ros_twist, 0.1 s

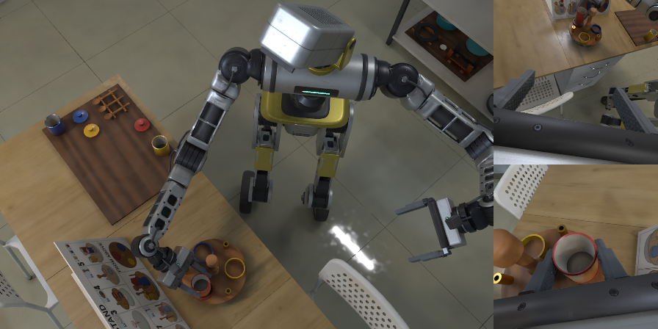R 588 -262 113, 29 74 -60, 93 -36 0, 53. L 467 248 380, 16 -75 -65, -97 -24 4, 110. Base. Camera 864 -127 1511, -43 -3 -90, -10 99 2

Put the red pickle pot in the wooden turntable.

right_twist: {linear: {x: 0.005, y: 0.015, z: -0.001}, angular: {x: 0.12, y: 0.02, z: 0.00}}
right_gripper: {position: 0.043}
left_twist: {linear: {x: 0.000, y: 0.000, z: 0.000}, angular: {x: 0.00, y: 0.00, z: 0.00}}
left_gripper: {position: 0.110}
cmd_vel: {linear: {x: 0.000, y: 0.000}, angular: {z: 0.00}}
